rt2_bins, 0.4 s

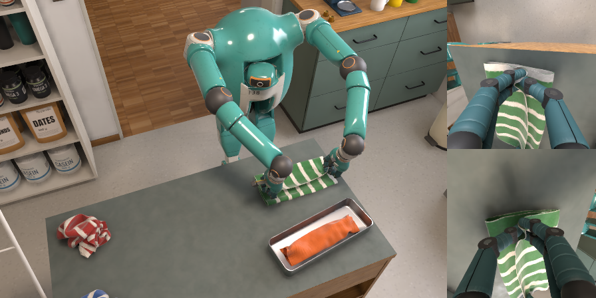R 534 -144 890, -30 1 -95, -95 2 30, 0, tips 0 -4 146, 12 3 147, -12 3 146. L 533 117 891, -30 1 -95, 95 -1 -30, 0, tips 0 2 145, 12 -1 146, -12 -5 147. Base. Camera 1281 -576 2101, -62 22 -76, 34 94 -1

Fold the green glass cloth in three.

0 132 128 127 129 125 128 255 128 113 137 128 141 134 128 141 134 132 128 128 128 124 128 254 128 144 137 128 114 134 128 115 134 128 128 128
